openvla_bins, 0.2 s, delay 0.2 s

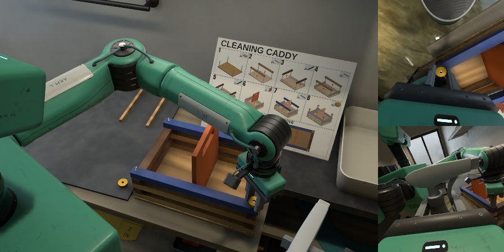R 141 197 531, -83 -35 43, 55 -43 71, 51. L 153 176 829, -1 74 67, -48 -59 65, 25. Base. Camera 818, -2 -74 -67

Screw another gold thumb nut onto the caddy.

128 128 128 128 128 128 107 128 128 128 129 181 176 0 128 128 128
